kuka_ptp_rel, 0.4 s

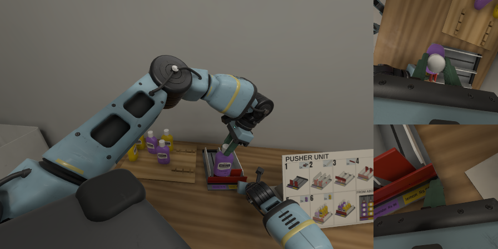R joints 72 -7 -79 48 -151 42 42, 621 114 828, 60 32 -73, 46 -89 -1, 0. L joints 130 14 -134 67 -55 90 169, 537 215 1062, -24 27 -93, 74 67 1, 32. Torso joints 487. Base. Head 41 31. Camera 119 59 1433, 64 57 -52, 66 -75 0

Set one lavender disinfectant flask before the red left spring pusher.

R: PTP_REL {A1 -0.01, A2 -0.06, A3 0.00, A4 -0.15, A5 0.06, A6 -0.08, A7 -0.08}
L: PTP_REL {A1 -2.65, A2 -0.51, A3 -0.24, A4 -1.19, A5 -0.99, A6 -1.67, A7 0.01}
L: GRIP(0.0)
